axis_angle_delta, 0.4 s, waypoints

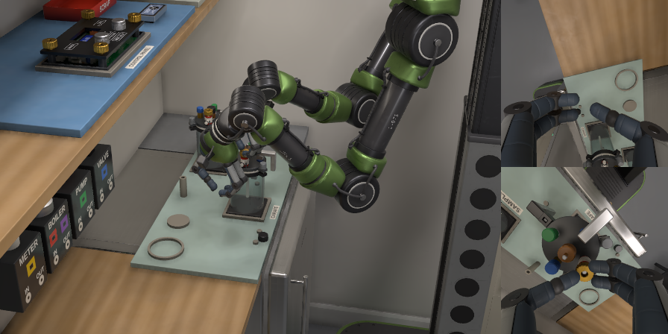R 486 133 209, 0 0 -100, -78 63 0, 12, tips 0 -14 128, 12 14 131, -12 16 131. L 486 399 247, 1 0 -100, 95 -33 1, 13, tips 0 16 129, 12 -15 131, -12 -15 130. Base. Camera 124 1795 1117, 18 -85 -49, -98 -21 0

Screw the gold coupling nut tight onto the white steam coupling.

right position: 0.1 0.0 0.3; rotation: -0.01 0.02 1.00 16.6; gripper: 1.4; thumb: 0.0 -0.2 0.0; index: 0.0 0.1 0.0; middle: 0.0 0.1 0.0
left position: 0.0 0.0 0.0; rotation: -0.06 0.02 -1.00 0.3; gripper: 1.4; thumb: 0.0 -0.1 -0.1; index: 0.0 0.1 0.0; middle: 0.0 0.0 0.0
base: 0.0 0.0 0.0
